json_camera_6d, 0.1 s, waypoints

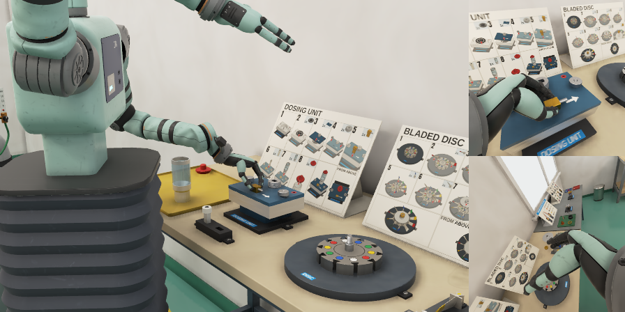R 71 -232 1043, 62 22 76, 59 51 -63, 81, tips 13 -10 103, 18 89 104, 3 90 105. L 59 84 1549, 36 89 -29, -82 15 -55, 14, tips 13 -25 105, 20 -52 106, 6 -52 105. Base. Camera 610, -2 -96 -27
{"right": {"position": [0.071, -0.232, 1.043], "rotation": [0.524, -0.832, -0.184, 0.588, 0.509, -0.629], "gripper": 0.081, "thumb": [0.013, -0.010, 0.103], "index": [0.018, 0.089, 0.104], "middle": [0.003, 0.090, 0.105]}, "left": {"position": [0.059, 0.084, 1.549], "rotation": [0.448, -0.437, -0.780, -0.820, 0.146, -0.553], "gripper": 0.014, "thumb": [0.013, -0.025, 0.105], "index": [0.020, -0.052, 0.106], "middle": [0.006, -0.052, 0.105]}, "base": [0.000, 0.000, 0.000]}

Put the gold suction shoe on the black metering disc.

{"right": {"position": [0.071, -0.232, 1.043], "rotation": [0.525, -0.832, -0.181, 0.586, 0.507, -0.631], "gripper": 0.081, "thumb": [0.013, -0.010, 0.103], "index": [0.018, 0.089, 0.104], "middle": [0.003, 0.090, 0.105]}, "left": {"position": [0.058, 0.085, 1.549], "rotation": [0.450, -0.437, -0.779, -0.820, 0.143, -0.554], "gripper": 0.001, "thumb": [0.013, -0.028, 0.104], "index": [0.020, -0.050, 0.105], "middle": [0.005, -0.050, 0.105]}, "base": [0.000, 0.000, 0.000]}
